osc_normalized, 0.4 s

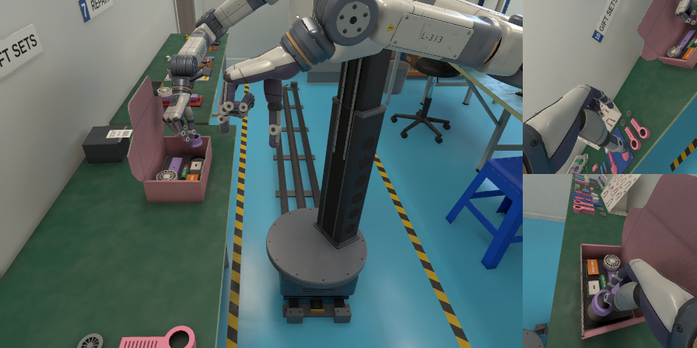R 491 -91 105, -17 30 -94, 87 49 0, 0, tips 15 39 124, 17 55 125, 7 45 63, -10 42 56, -22 42 51. L 557 391 392, 32 11 -94, -67 73 -14, 51, tips 15 6 125, 21 -77 126, 6 -44 74, -10 -40 66, -21 -39 60. Camera 780 826 671, -41 -69 -60, -86 51 0

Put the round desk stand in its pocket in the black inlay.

[-0.003, 0.013, -0.217, -0.013, 0.006, -0.029, 1.00, 0.000, 0.000, 0.000, 0.000, 0.000, 0.000, 0.000, 0.000, 0.000, 0.000, 0.000, 0.000, 0.000, 0.000, 0.000, 0.000, 0.000, 0.000, 0.000, 0.000, 0.000, -0.07, 0.000, 0.000, 0.000, 0.000, 0.000, 0.000, 0.000, 0.000, 0.000, 0.000, 0.000, 0.000, 0.000, 0.000, 0.000]
